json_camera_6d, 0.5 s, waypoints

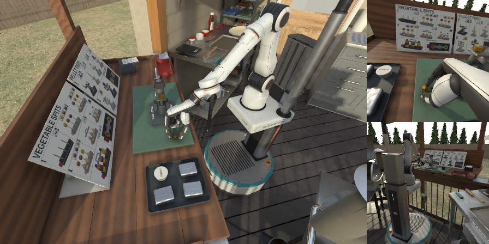R -39 69 861, -8 94 32, -98 -13 12, 9, tips 20 46 177, 22 88 178, 10 63 89, -14 61 80, -31 59 73. Base. Camera 1649, 0 -70 -71
{"arm": {"position": [-0.039, 0.069, 0.861], "rotation": [-0.158, 0.303, -0.940, -0.984, -0.128, 0.124], "gripper": 0.009, "thumb": [0.020, 0.046, 0.177], "index": [0.022, 0.088, 0.178], "middle": [0.010, 0.063, 0.089], "ring": [-0.014, 0.061, 0.080], "little": [-0.031, 0.059, 0.073]}, "base": [0.000, 0.000, 0.000]}

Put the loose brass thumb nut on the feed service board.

{"arm": {"position": [-0.039, 0.072, 0.865], "rotation": [-0.161, 0.301, -0.940, -0.983, -0.134, 0.126], "gripper": 0.000, "thumb": [0.022, 0.052, 0.175], "index": [0.023, 0.081, 0.177], "middle": [0.009, 0.063, 0.089], "ring": [-0.014, 0.061, 0.079], "little": [-0.031, 0.059, 0.073]}, "base": [0.000, 0.000, 0.000]}
